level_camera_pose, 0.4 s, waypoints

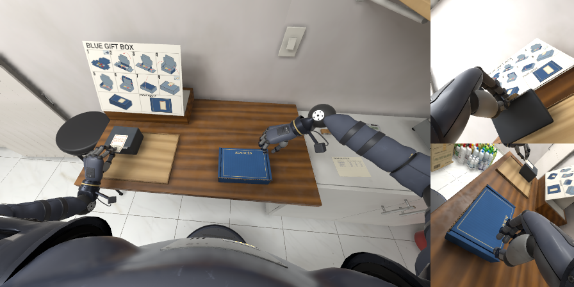R 221 568 333, 0 100 0, -100 0 5, 15, tips 15 32 124, 21 61 125, 4 62 125, -13 62 122, -28 64 109. L -433 595 350, 15 35 93, -7 94 -34, 0, tips 15 -40 124, 21 -52 125, 4 -53 124, -13 -51 123, -28 -51 110. Base. Head 7 57. Camera 1545, 0 84 54, 100 0 0
R555642333500600500400500505015t500500500i500500500m500500500r500500500l500500500 L392649337515535593493594466000t500500500i500500500m500500500r500500500l500500500 B500500500 E500500

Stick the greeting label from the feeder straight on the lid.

R555642333500600500400500505014 L392646337516534593494594466000t502484493i500511496m500503499r500505498
